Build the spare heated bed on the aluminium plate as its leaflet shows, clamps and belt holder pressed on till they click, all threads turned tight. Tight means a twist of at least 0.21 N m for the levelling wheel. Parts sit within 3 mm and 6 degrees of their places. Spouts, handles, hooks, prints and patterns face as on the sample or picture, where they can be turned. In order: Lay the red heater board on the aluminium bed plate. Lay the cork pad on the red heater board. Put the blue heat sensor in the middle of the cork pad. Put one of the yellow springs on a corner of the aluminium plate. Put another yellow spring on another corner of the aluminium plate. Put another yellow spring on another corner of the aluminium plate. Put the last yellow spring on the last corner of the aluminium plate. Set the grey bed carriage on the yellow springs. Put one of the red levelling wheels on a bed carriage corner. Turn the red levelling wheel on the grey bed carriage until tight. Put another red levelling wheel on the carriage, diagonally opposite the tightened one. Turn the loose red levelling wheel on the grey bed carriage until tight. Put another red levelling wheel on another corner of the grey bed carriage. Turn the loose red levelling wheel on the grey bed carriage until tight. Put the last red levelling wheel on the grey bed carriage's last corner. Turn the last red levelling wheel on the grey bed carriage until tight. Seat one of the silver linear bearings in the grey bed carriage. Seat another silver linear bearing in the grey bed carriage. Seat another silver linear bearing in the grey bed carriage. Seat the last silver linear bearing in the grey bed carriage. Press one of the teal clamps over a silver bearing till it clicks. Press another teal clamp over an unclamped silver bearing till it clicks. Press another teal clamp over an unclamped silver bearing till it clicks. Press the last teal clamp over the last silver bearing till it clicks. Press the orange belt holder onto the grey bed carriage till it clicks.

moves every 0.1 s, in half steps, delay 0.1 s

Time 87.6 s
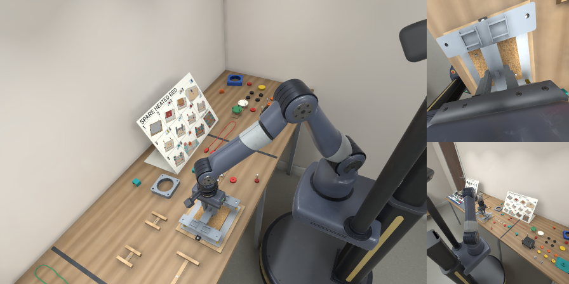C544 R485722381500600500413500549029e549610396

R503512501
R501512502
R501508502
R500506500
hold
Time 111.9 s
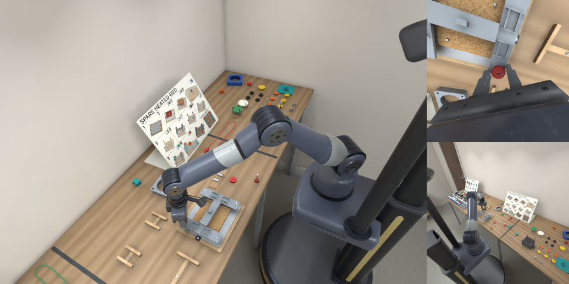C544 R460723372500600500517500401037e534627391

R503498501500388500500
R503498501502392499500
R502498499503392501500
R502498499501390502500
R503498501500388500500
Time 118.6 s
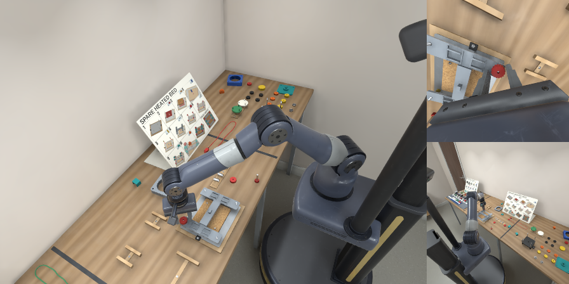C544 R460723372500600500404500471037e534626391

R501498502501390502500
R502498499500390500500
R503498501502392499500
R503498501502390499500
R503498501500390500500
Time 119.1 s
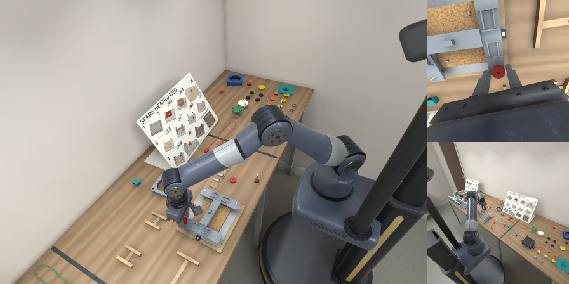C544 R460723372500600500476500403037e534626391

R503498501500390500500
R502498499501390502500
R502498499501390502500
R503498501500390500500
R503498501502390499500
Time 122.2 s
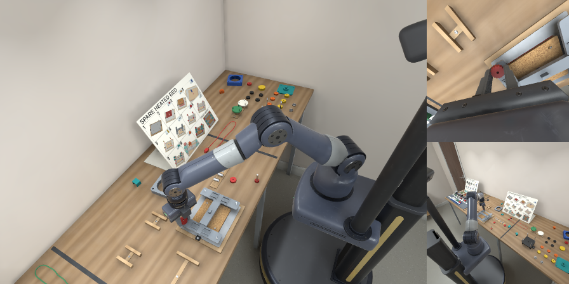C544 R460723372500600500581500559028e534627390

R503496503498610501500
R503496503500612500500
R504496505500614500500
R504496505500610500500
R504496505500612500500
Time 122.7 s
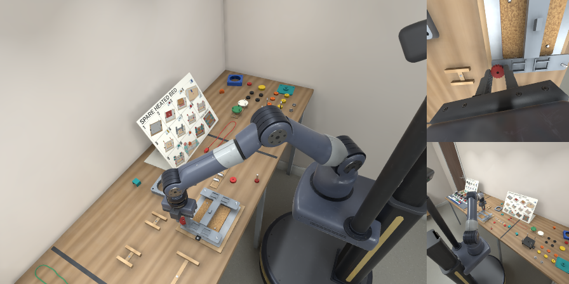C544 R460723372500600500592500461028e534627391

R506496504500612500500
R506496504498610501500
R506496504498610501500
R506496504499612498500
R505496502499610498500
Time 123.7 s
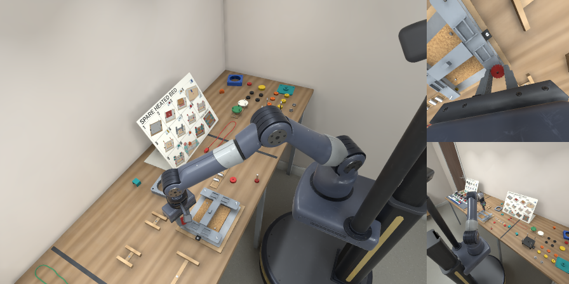C544 R460723372500600501422501438028e534627390

R504496501498612501500
R504496501498610501500
R504496501498612501500
R504496501498612501500
R503496501498612501500
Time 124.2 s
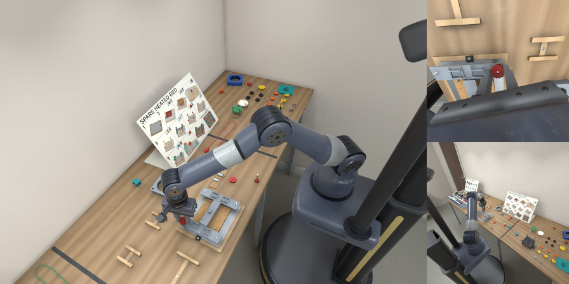C544 R460723372501600500407501536028e533627391

R503496501498612501500
R503496501500584500500
R503496501500542500500
hold
hold
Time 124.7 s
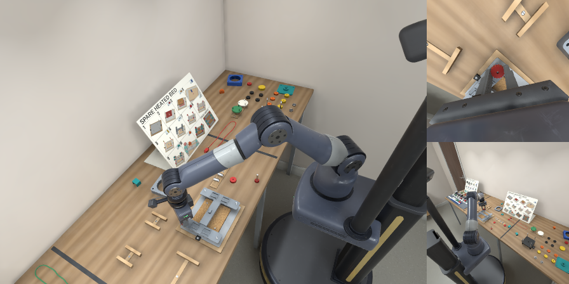C544 R460723372500600500452500588028e534627391

R503496501500500500510
R503496501500500500509
hold
hold
R503498501500492500500
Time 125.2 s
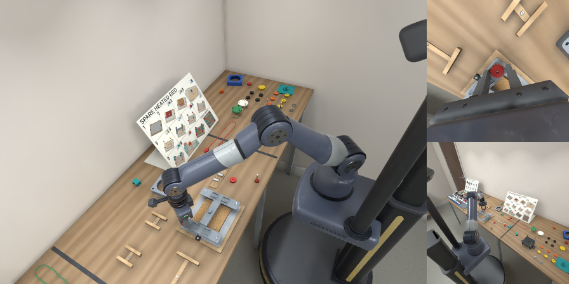C544 R460723372500600500452500588037e534627391

R503498501500454500500
R503498501500412500500
R502498499501394502500
R502498499501390502500
R503498501500390500500
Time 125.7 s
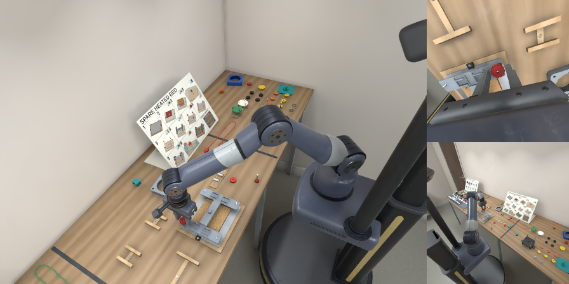C544 R460723372500600500409500542037e534626391

R503498501500390500500
R503498501500390500500
R503498501500390500500
R503500501501390502500
R503498501501390502500
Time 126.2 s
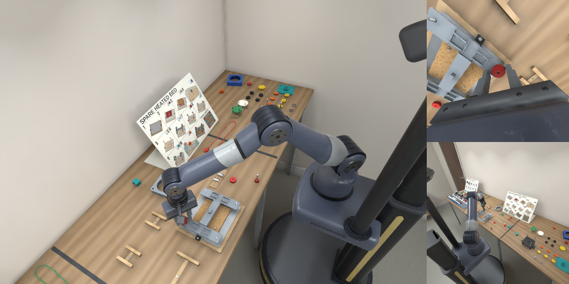C544 R460723372500600499418500443037e534626391

R502498499502388499500
R502498499502392499500
R503498501501392502500
R503498501501390502500
R503498501500390500500
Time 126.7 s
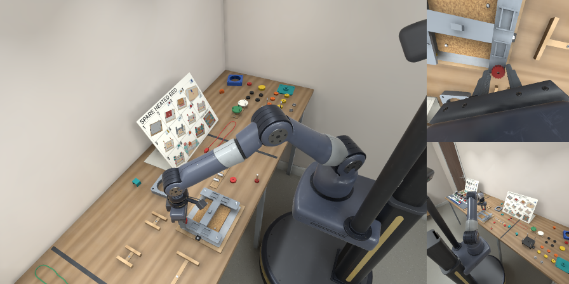C544 R460723372500600500508500400037e534626391

R503498501502390499500
R501498502502390499500
R502498499500390500500
R503498501500392500500
R503498501501392502500
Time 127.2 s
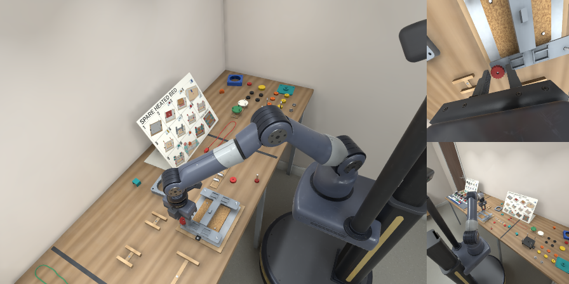C544 R460723372501600500590499456037e534627391

R503498501501392502500
R503498501500390500500
R501498502500388500500
R500498500501390502500
R502498499501392502500
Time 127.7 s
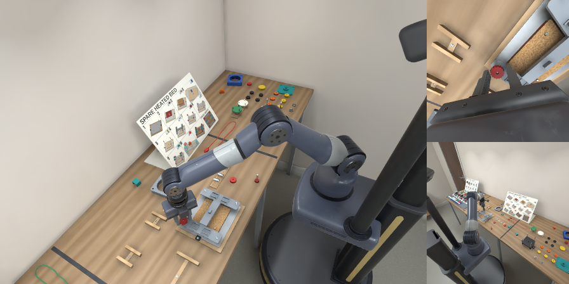C544 R460723372500600500584500554037e534627391

R504498501503392501500
R503498501502390499500
R503498501500398500500
R503498501500436500500
R503498501500476500500
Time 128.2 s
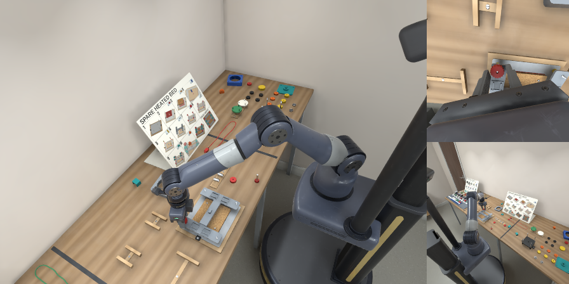C544 R460723372500600500503500600037e534627391

hold
R501498502500500500463
hold
hold
hold
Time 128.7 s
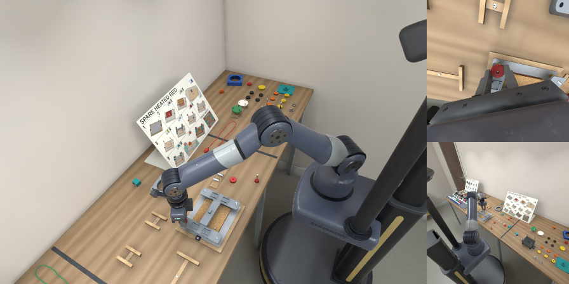C544 R460723372501600500498500600028e534627391

R503498501501508502500
R503498501501548502500
R503498501498588501500
R503498503498604501500
R503498503498610501500
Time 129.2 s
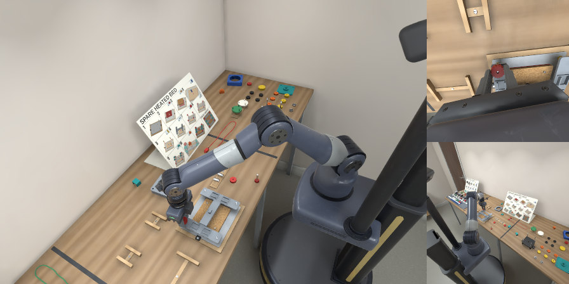C544 R460723372500600500541500591028e534626390

R503498503498612501500
R503498503498610501500
R503498503498612501500
R503498503498610501500
R503498503498610501500
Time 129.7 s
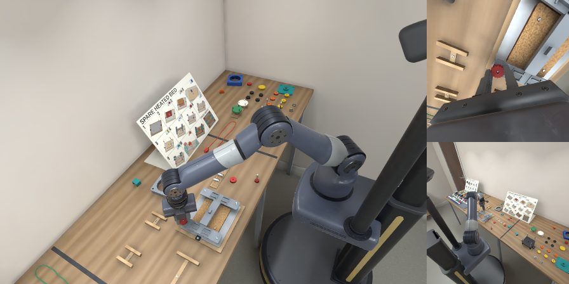C544 R460723372500600500599500511028e534627390

R504498505498610501500
R504498505500612500500
R504498505500610500500
R506498504499612498500
R506498504499612498500
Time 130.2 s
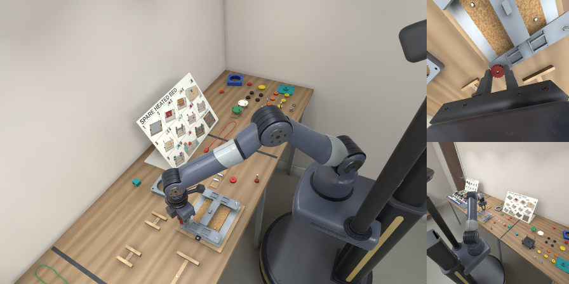C544 R460723372500600500561500420028e534626391

R505498502499610498500
R505498502497610499500
R505498502497612499500
R505498502497612499500
R505498502497610499500
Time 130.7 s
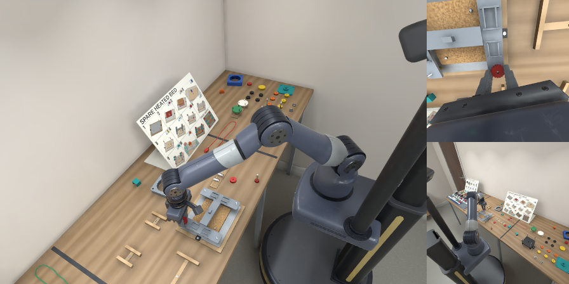C544 R460723372500600501462500408028e534627390

R505498502498610501500
R505498502498610501500
R505498502498610501500
R504498501498610501500
R504498501498610501500
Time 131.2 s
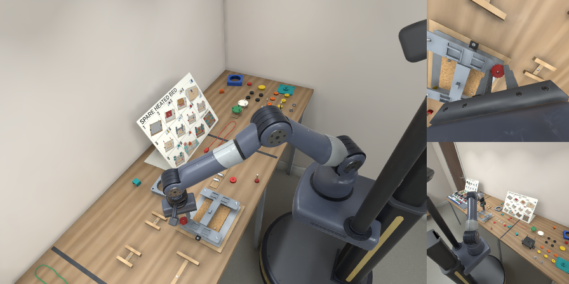C544 R460723372501600501401501485028e533627390

R504498501498610501500
R504498501498608501500
R503498501498610501500
R503498501500602500500
R503496501500564500500
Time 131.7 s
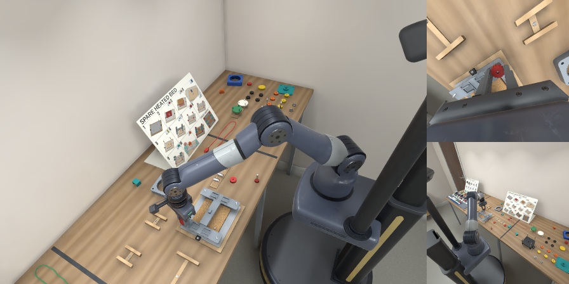C544 R460723372500600500436500577028e534627391

hold
hold
R503496501500500500500
R503496501500500500510
R503496501500500500509
R503498501
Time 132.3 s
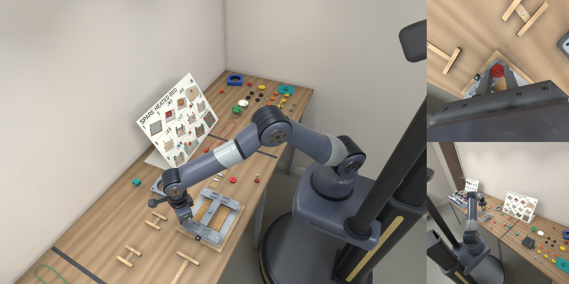C544 R460723372500600500452500588031e534627391

hold
R503500501500494500500
R503498501500458500500
R503498501501418502500
R502498499501402502500
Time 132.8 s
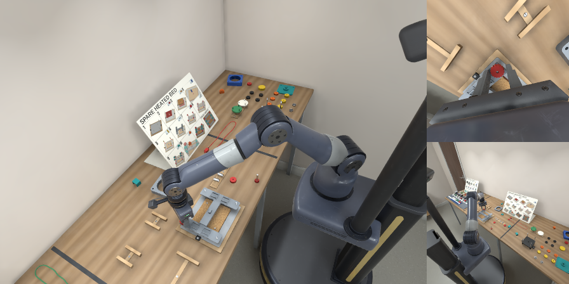C544 R460723372501600500441500580037e534627391

R502498499500400500500
R503498501500398500500
R503498501500398500500
R503498501500400500500
R503498501500398500500
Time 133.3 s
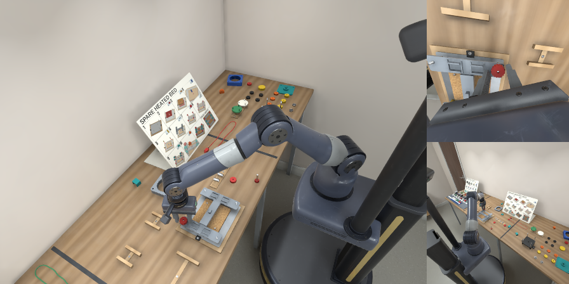C544 R460723372500600500400500499037e534626391

R503498501501398502500
R503498501501398502500
R502498499502398499500
R502498499502398499500
R503498501500398500500
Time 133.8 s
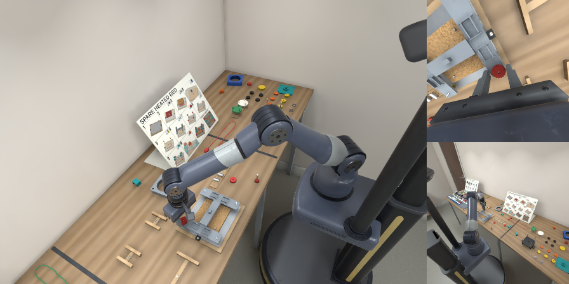C544 R460723372500600500443500418037e534627391

R503498501501398502500
R501498502501398502500
R503498501500404500500
R503498501500442500500
R502498499500480500500
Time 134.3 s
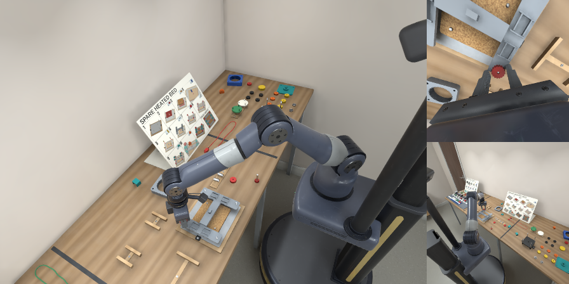C544 R460723372500600500533500406037e534626391

hold
R503498501500500500463
hold
hold
hold
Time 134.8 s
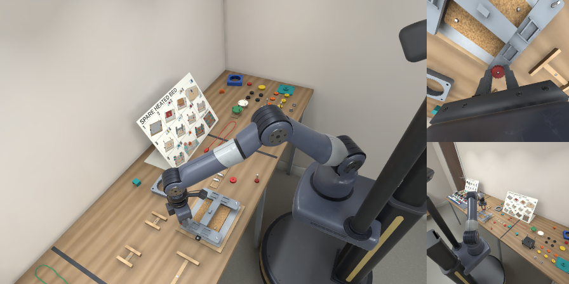C544 R460723372500600500542500409028e534626391

R501498502500508500500
R501498502500546500500
R501498502500586500500
R501498502500604500500
R501498502498608501500
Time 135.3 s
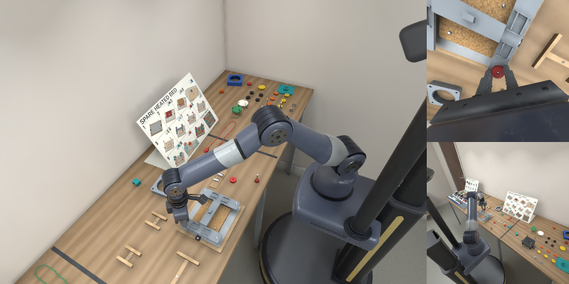C544 R460723372500600500511500401028e534627391

R501498502498608501500
R501498504498608501500
R501498504498608501500
R501498504498610501500
R501498504498608501500
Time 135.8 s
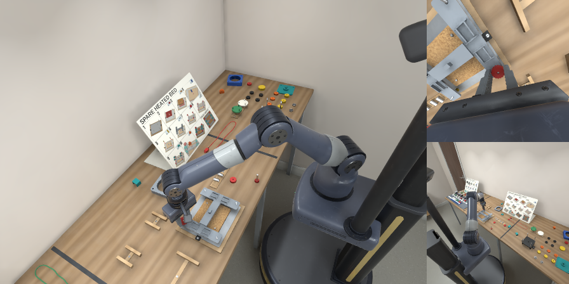C544 R460723371500600500422501438028e534627390

R504498505498610501500
R504498505500610500500
R503498503500612500500
R505498502500614500500
R503498501500604500500
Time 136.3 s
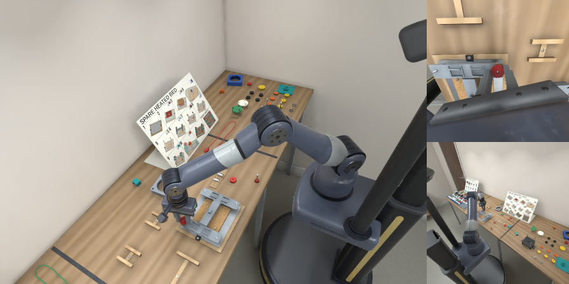C544 R460723372500600500405500533028e534626391

R502498499500564500500
R502498499500526500500
R503498501
hold
R503498501498504501510
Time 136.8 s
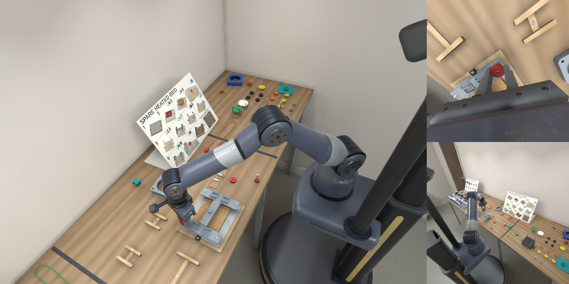C544 R460723372500600500431500573028e534627391

R503498501498504501509
R503498501500502500500
hold
R503496501
R503482501500498500500
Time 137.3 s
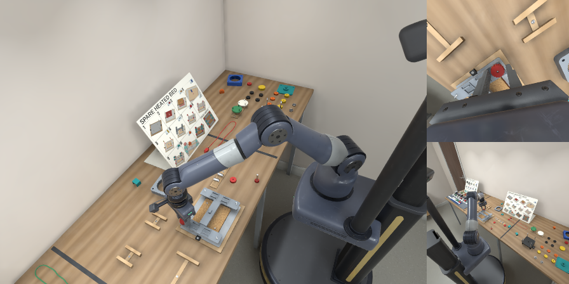C544 R460723372500600500432500574037e534627391

R506468506500494500506
R520462521500476500500
R537466540500456500500
R555476562501434502500
R568488576501418502500
